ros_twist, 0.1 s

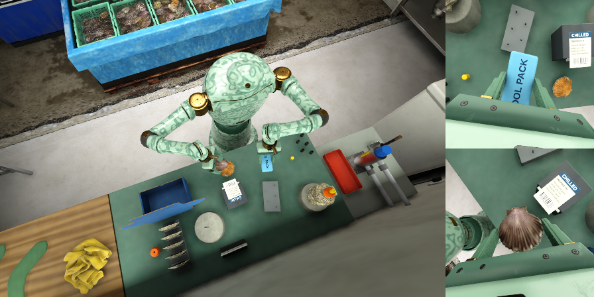R 448 -241 168, 18 41 -90, 91 -42 -1, 88. L 517 -2 171, 35 -9 -93, -27 -96 0, 56. Base. Camera 753 -297 1225, -34 9 -94, 33 94 -3

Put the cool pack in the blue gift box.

right_twist: {linear: {x: 0.000, y: 0.000, z: 0.000}, angular: {x: 0.00, y: 0.00, z: 0.00}}
right_gripper: {position: 0.083}
left_twist: {linear: {x: 0.000, y: 0.000, z: 0.000}, angular: {x: 0.00, y: 0.00, z: 0.00}}
left_gripper: {position: 0.050}
cmd_vel: {linear: {x: -0.017, y: -0.235}, angular: {z: 0.00}}
